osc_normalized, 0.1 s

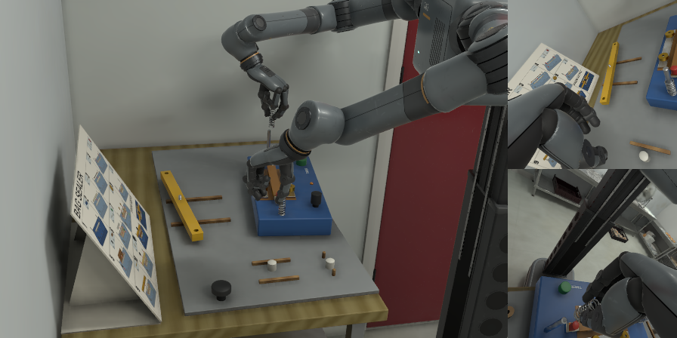R 465 -220 211, 0 1 -100, -88 48 1, 9, tips 16 32 124, 24 57 125, 6 58 125, -14 43 56. L 499 251 208, 0 0 -100, -82 57 0, 28, tips 17 -24 124, 26 -69 124, 6 -69 124, -13 -40 67. Base. Camera 591 1430 840, -4 -90 -44, -100 3 3

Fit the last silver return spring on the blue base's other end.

[0.006, -0.023, 0.000, -0.001, -0.005, 0.015, 1.00, 0.000, 0.000, 0.000, 0.000, 0.000, 0.000, 0.000, 0.000, 0.000, 0.000, 0.000, 0.000, 0.000, 0.000, 0.000, 0.000, 0.000, 0.000, 0.42, 0.000, 0.000, 0.000, 0.000, 0.000, 0.000, 0.000, 0.000, 0.000, 0.000, 0.000, 0.000, 0.000, 0.000, 0.000]
